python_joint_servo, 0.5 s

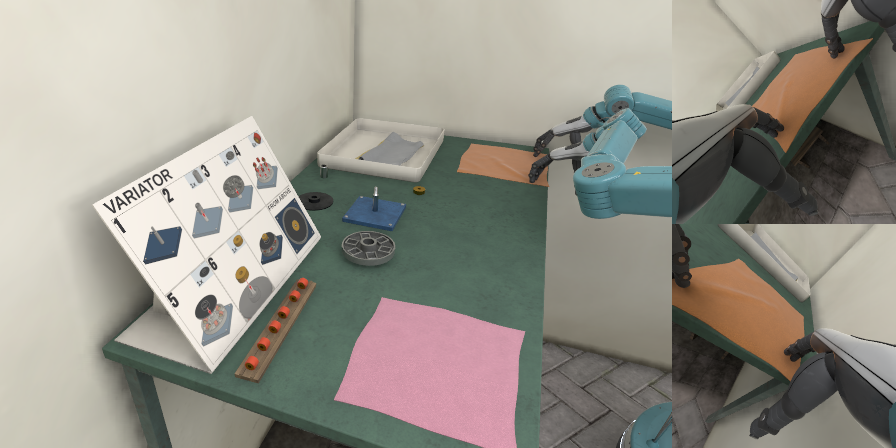R joints 79 33 -57 81 50 -65 23, 700 -190 11, 6 1 -100, 96 29 6, 96, tips 16 -12 123, 21 106 124, 4 106 125. L joints 84 5 -75 88 26 -98 82, 605 -16 10, 7 1 -100, -98 -20 -7, 96, tips 15 12 123, 21 -105 124, 4 -106 125. Torso joints 159. Base. Camera 79 1176 565, 67 -54 -50, -63 -78 0
right.servo_j([1.382, 0.582, -0.993, 1.410, 0.864, -1.135, 0.402])
right.gripper.move(0.096)
right.move_thumb(0.016, -0.012, 0.123)
right.move_index(0.021, 0.106, 0.124)
right.move_middle(0.004, 0.106, 0.125)
left.servo_j([1.474, 0.084, -1.304, 1.531, 0.456, -1.716, 1.432])
left.gripper.move(0.096)
left.move_thumb(0.015, 0.012, 0.123)
left.move_index(0.021, -0.105, 0.124)
left.move_middle(0.004, -0.106, 0.125)
torso.move(0.159)
base.move(0.000, 0.000, 0.000)

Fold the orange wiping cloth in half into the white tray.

right.servo_j([1.370, 0.607, -0.989, 1.445, 0.874, -1.151, 0.410])
right.move_thumb(0.016, -0.013, 0.124)
right.move_middle(0.004, 0.099, 0.127)
left.servo_j([1.464, 0.073, -1.303, 1.548, 0.463, -1.741, 1.445])
left.gripper.move(0.088)
left.move_middle(0.004, -0.097, 0.127)
